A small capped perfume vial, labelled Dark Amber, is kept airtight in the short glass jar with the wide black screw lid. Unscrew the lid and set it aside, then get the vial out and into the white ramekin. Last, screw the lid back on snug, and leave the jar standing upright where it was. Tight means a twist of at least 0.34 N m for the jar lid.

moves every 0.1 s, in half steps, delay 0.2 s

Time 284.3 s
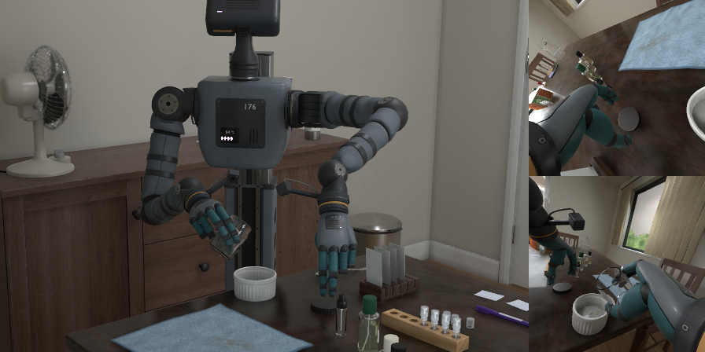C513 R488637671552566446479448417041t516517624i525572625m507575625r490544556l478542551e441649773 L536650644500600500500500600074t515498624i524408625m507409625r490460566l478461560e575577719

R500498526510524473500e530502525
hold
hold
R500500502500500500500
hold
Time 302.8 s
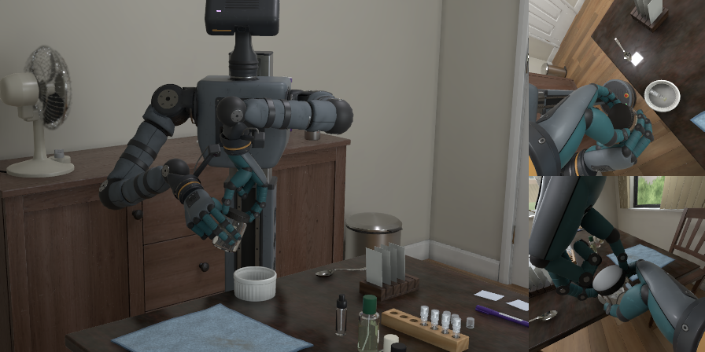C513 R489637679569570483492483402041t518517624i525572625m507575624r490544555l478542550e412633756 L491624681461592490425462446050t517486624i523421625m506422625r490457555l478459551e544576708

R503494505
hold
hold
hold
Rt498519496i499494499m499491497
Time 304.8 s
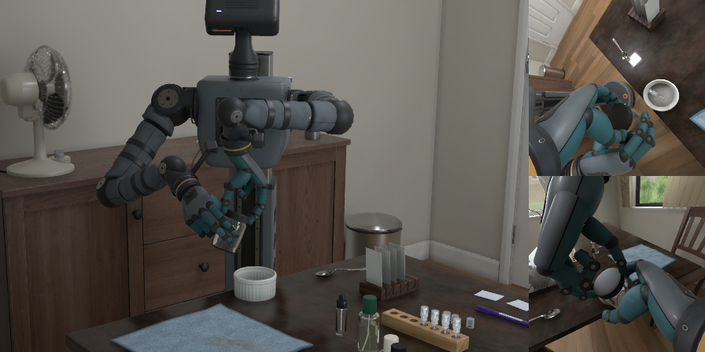C513 R487635681570570485495485401075t515502624i524592625m507591625r490540571l478540558e409631756 L490625681461591489424461448050t511485624i524421625m508420626r490457555l478459551e544576708

R452480510r500500495e459474516 L520496487516464501500
R462484510 L532494477524442500500
R477488506 L539494470530424501500
R491494503 L544494467532416501500
L544496467533412499500
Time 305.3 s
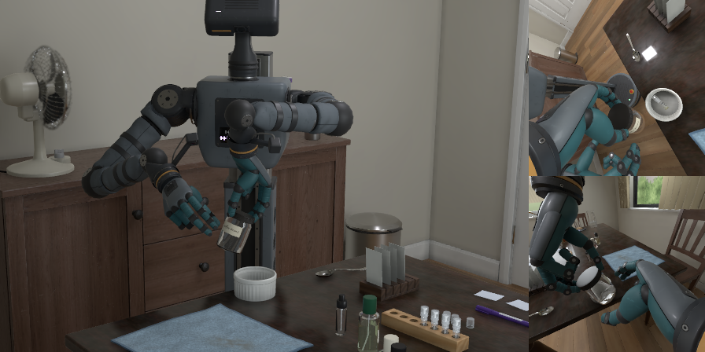C513 R476631682570570485494484401082t515498624i524595625m506595625r490540567l478540559e400626760 L496624677464593490447471420050t515485624i523421625m506420626r490457555l478459551e544578708

L544496467531412497500
L544498469529412495500
L544498469525410494500
L544500469523410494500
L546504469521408493500
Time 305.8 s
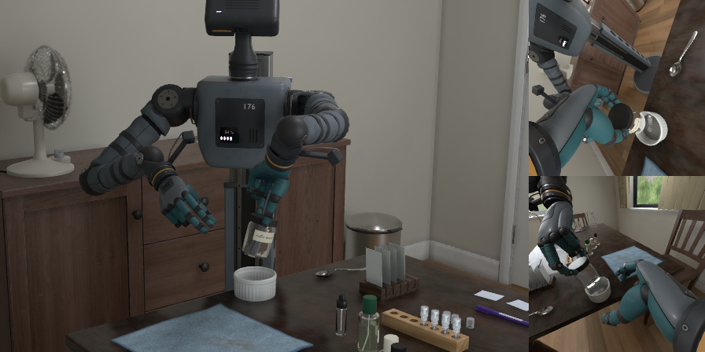C513 R475630682570570485494485401082t515498624i524595625m506595625r490540567l478540559e400626760 L508623667474596492526499403050t515486624i523421625m506421626r490457555l478459551e542580707

Re503500496 L544506469519408493500e562508508
L544506469517408493500e577508515
R500500502 L544506469515408492500e586508522
L542508468513408492500e582506530
L542510468511406492500
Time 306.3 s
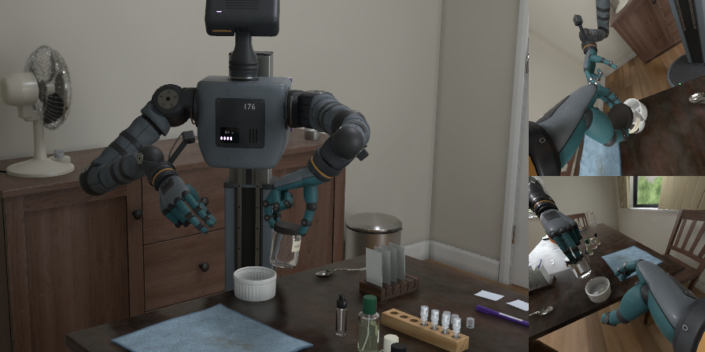C513 R475630682570570485495485401082t515498624i524595625m506595625r490540567l478540559e400626760 L522625656488599495594510468050t515486624i523421625m506421625r490457555l478459551e559583711

L542510468510406491500
L539516470508410491500
L535520469506416491500
L528530476503432492500
L516542486501456496500
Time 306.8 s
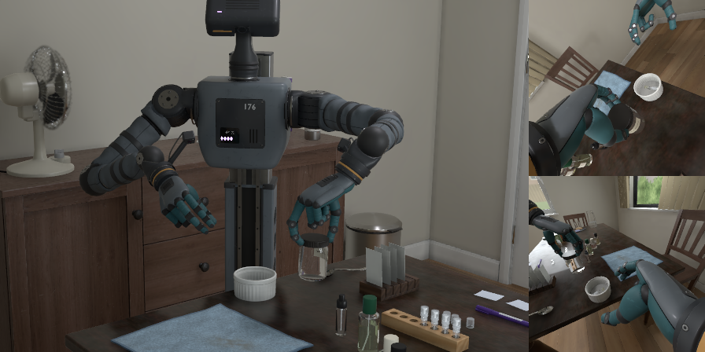C513 R475630682569570485495485401082t515498624i524595625m506595625r490540567l478540559e400626760 L532629648498600500590502544050t515486624i523421625m506421625r490457555l478459551e576583719

L509546495500478498500e500510500
L502536500500492498500e494508497
L500520502e493508495
L497508504500500500500e494506497
hold
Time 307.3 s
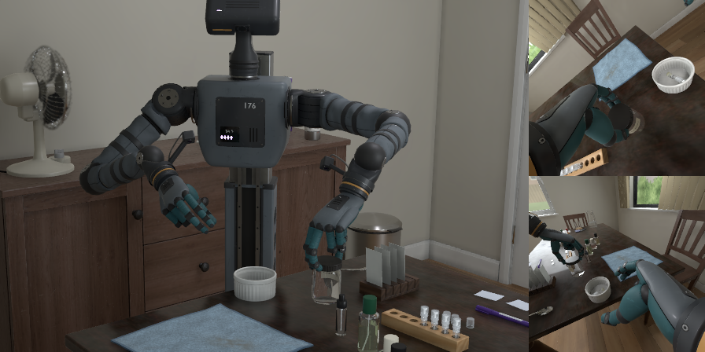C513 R475631682569570485495485401082t515498624i524595625m506595625r490540567l478540559e400625760 L536640644501600501573498568050t515486624i523421625m506421625r490457555l478459551e577585721

hold
L499498504
hold
hold
R498502502
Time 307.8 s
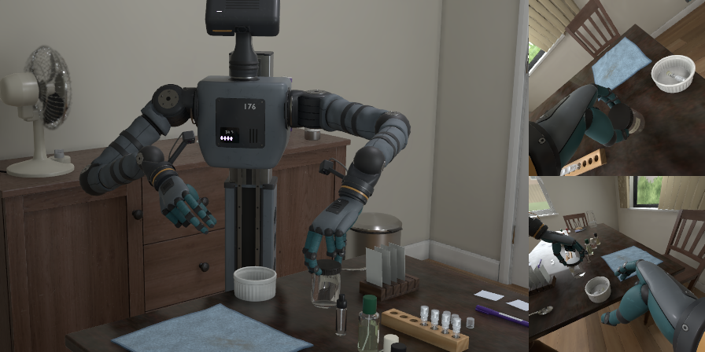C513 R475630682569570485495485401082t515498624i524595625m506595625r490540567l478540559e400626760 L536640645501600501573499568050t515486624i523421625m506421625r490457555l478459551e577585721

R496502499
hold
hold
hold
L499504504500498500500
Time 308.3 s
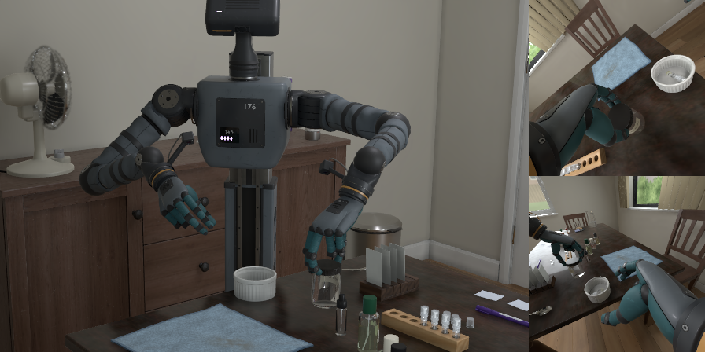C513 R475631682570570485495485401082t515498624i524595625m506595625r490540567l478540559e400625760 L536640645501600501573499568050t515486624i523421625m506421625r490457555l478459551e577585721

L499512504500496500500
L500514502500496500500
L500512502498496500500t503470493i499515498m500515496
Lt501490499i500505500m500505499
L499504504500500500500t499500500i500499500m500499500
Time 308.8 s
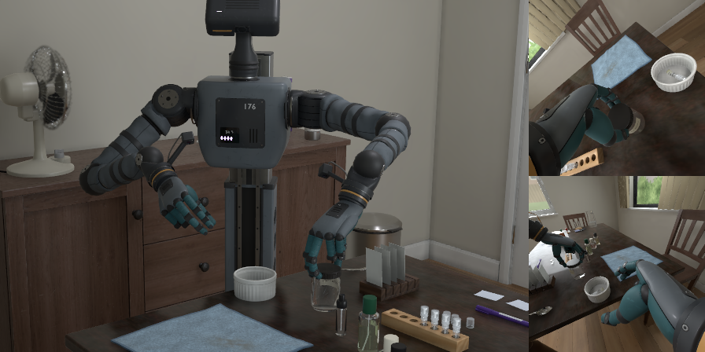C513 R475631682569570485495485401082t515498624i524595625m506595625r490540567l478540559e400625760 L536643644500600501571499570050t515486624i523421625m506421625r490457555l478459551e578586721

R500500502 Lt499501500i499499500m500499500
Lt499501500i499498500m500498500
Lt500501500i500498500m500497500
Lt500505500i500494500m500494500r500501501l500501501
Lt500511499i500490500m500490500r500501502l501503503
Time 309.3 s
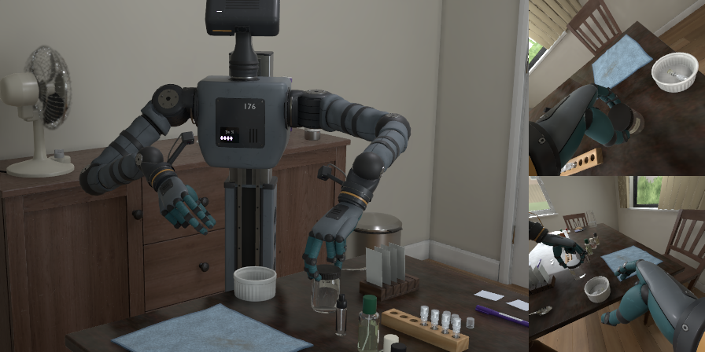C513 R475631682570570485495485401082t515498624i524595625m506595625r490540567l478540559e400625760 L536643645500600501571499570055t515489624i523419626m506419625r490457555l478459551e578586721

Lt500508500i500493500m500493500r500502506l500502505
Lt500503500i500498500m500498500r500501504
Lt500499500r500501507l500500502
Lt500498500r500501505l501499503
Lr500501503
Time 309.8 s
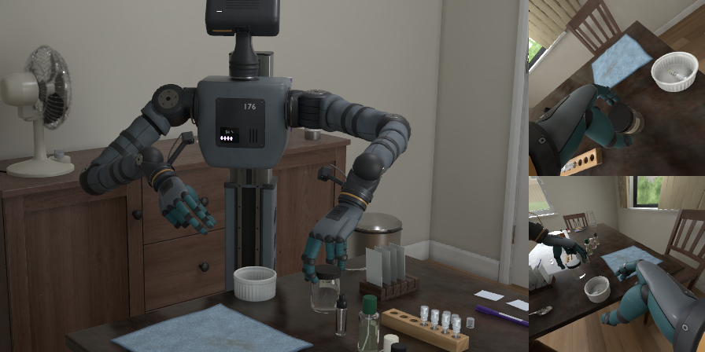C513 R475631682569570485495485401082t515498624i524595625m506595625r490540567l478540559e400625760 L536644645500600501571499570072t515497624i523411626m506410625r490459562l478461556e578586721

Lt500499500r500500502l500500503
Lr500500501
Li501500500
hold
hold
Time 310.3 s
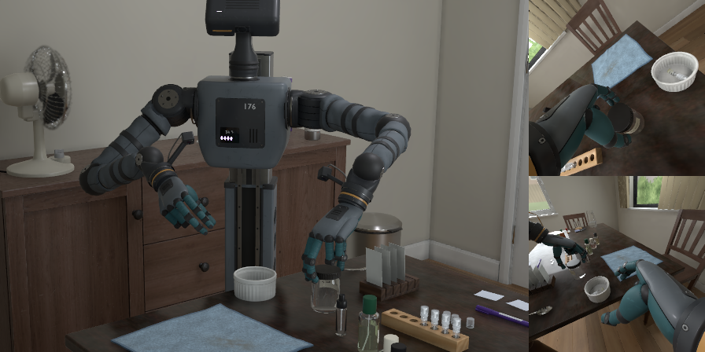C513 R475631682569570485495485401082t515498624i524595625m506595625r490540567l478540559e399625760 L536644645500600501571499570070t515496624i523411626m506411625r490460566l478461559e578586721

L497496504
hold
hold
hold
L500490502t500504500i500496500m500496500
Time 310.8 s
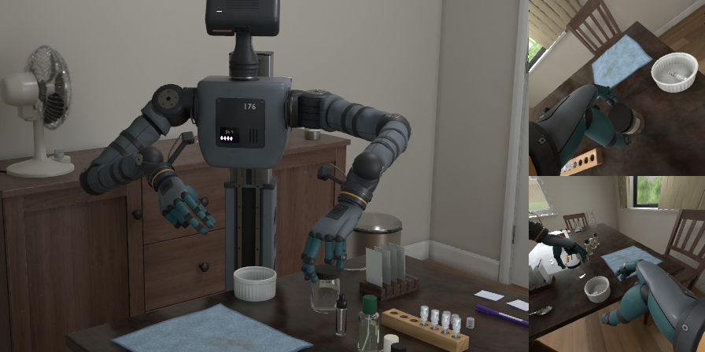C513 R475631682569570485495485401082t515498624i524595625m506595625r490540567l478540559e400625760 L536643645500600501571499570070t515496624i524411626m506411625r490460566l478461559e578586721

L499478504
L500460512494500501500
L498446522488500500500
L499438540478500498500
L501440555472500499500
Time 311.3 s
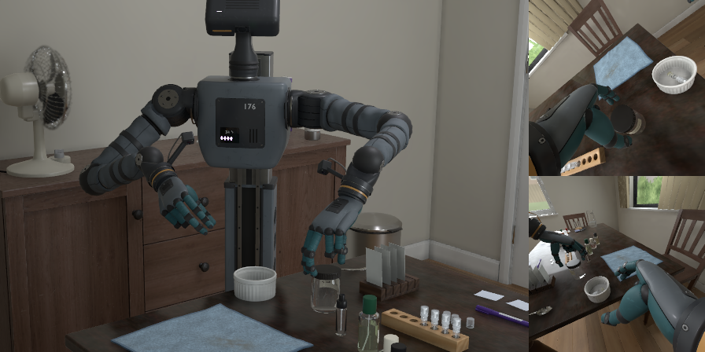C513 R475631682570570485495485401082t515498624i524595625m506595625r490540567l478540559e400625760 L536635646500600496571503570077t515500624i524407626m506407625r490460566l478461559e582583724

L500452551473500502500
L498470538482500501500
L497486520492500501500
hold
L498500502500502500500
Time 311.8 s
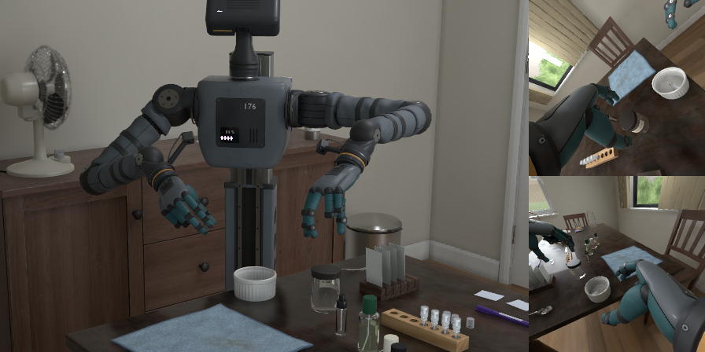C513 R475631682569570485495485401082t515498624i524595625m506595625r490540567l478540559e400625760 L536625656500597477571516569078t515500624i524407626m506407625r490460566l478461559e593580737

hold
L499498504
hold
hold
hold
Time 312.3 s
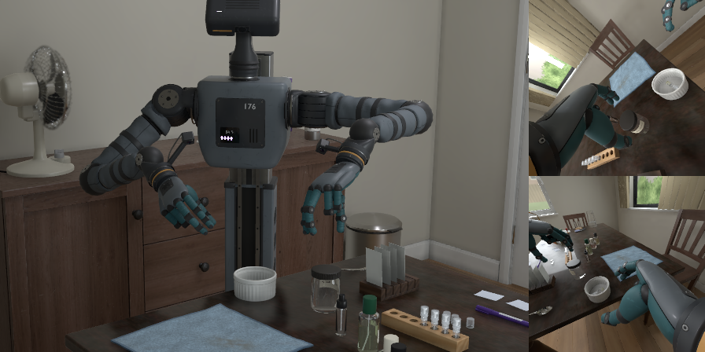C513 R475631682569570485495485401082t515498624i524595625m506595625r490540567l478540559e400625760 L536625656500597476571517568078t515500624i524407626m506407625r490460566l478461559e593581737

hold
hold
hold
hold
hold
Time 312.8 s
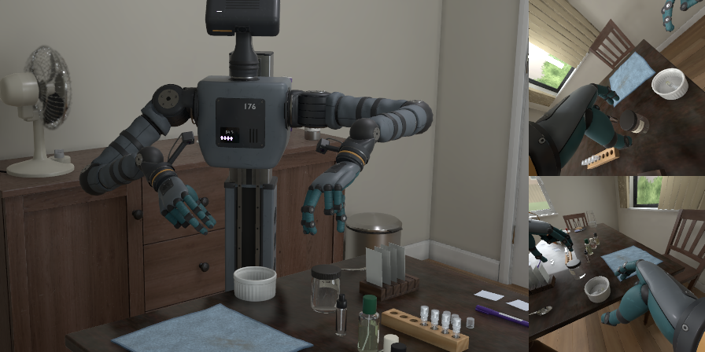C513 R475631682569570485495485401082t515498624i524595625m506595625r490540567l478540559e400625760 L536625656500597477571517568078t515500624i524407626m506407625r490460566l478461559e593580737

hold
hold
hold
hold
hold
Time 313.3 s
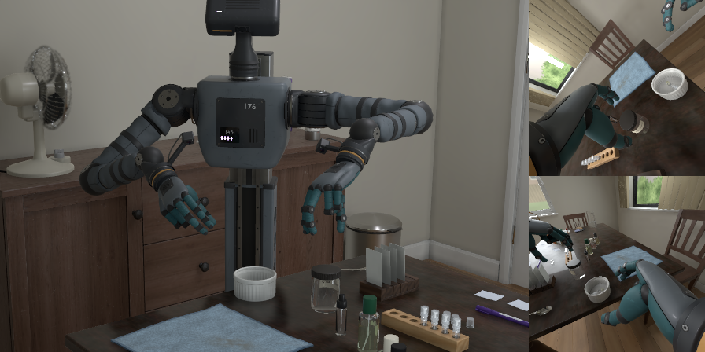C513 R475631682569570485495485401082t515498624i524595625m506595625r490540567l478540559e400625760 L536625656500597477571517568078t515500624i524407626m506407625r490460566l478461559e593580737

hold
hold
hold
hold
hold
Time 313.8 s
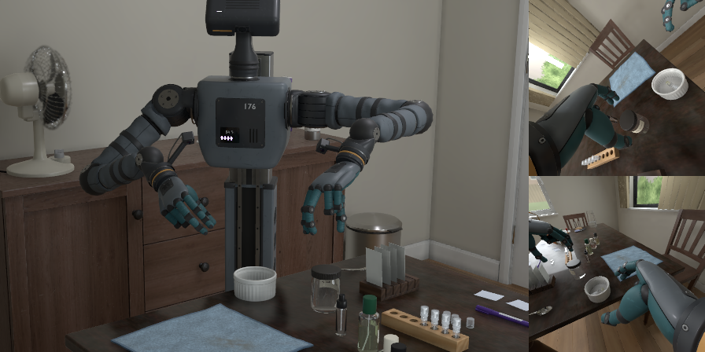C513 R475631682569570485495485401082t515498624i524595625m506595625r490540567l478540559e400625760 L536625656500597477571517568078t515500624i524407626m506407625r490460566l478461559e593580737

done
